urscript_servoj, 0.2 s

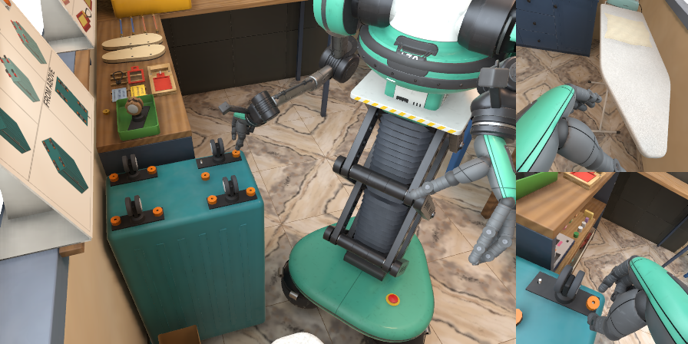R joints -28 7 11 128 -28 -105 121, 211 -419 789, 19 -17 -97, -63 -78 1, 20, tips 15 22 124, 15 72 125, 6 43 74, -10 40 66, -21 39 60. L joints 70 65 -57 135 -136 96 -34, 483 211 1110, 59 -40 -70, -36 -91 21, 96, tips 15 12 123, 21 -106 124, 4 -106 125, -13 -107 122, -28 -104 102. Torso joints 299. Base. Camera 944 232 1568, -58 -45 -68, -60 80 -2
servoj([-0.4921, 0.1214, 0.2001, 2.2357, -0.4915, -1.8401, 2.1131]) # right
rq_move(201) # right
set_thumb([0.015, 0.022, 0.124]) # right
set_index([0.015, 0.072, 0.125]) # right
set_middle([0.006, 0.043, 0.074]) # right
set_ring([-0.010, 0.040, 0.066]) # right
set_little([-0.021, 0.039, 0.060]) # right
servoj([1.2231, 1.1429, -1.0003, 2.3599, -2.3771, 1.6842, -0.6004]) # left
rq_move(0) # left
set_thumb([0.015, 0.012, 0.123]) # left
set_index([0.021, -0.106, 0.124]) # left
set_middle([0.004, -0.106, 0.125]) # left
set_ring([-0.013, -0.107, 0.122]) # left
set_little([-0.028, -0.104, 0.102]) # left
set_torso([0.299])
set_base([0.000, 0.000, 0.0000])

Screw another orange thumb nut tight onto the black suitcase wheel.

servoj([-0.6663, 0.2586, 0.1813, 2.3567, -0.3874, -1.6506, 1.9861]) # right
set_thumb([0.014, 0.022, 0.124]) # right
set_middle([0.006, 0.044, 0.074]) # right
set_little([-0.021, 0.039, 0.059]) # right
servoj([1.2245, 1.1417, -0.9998, 2.3595, -2.3764, 1.6862, -0.6006]) # left
set_base([0.000, 0.000, -0.0001])
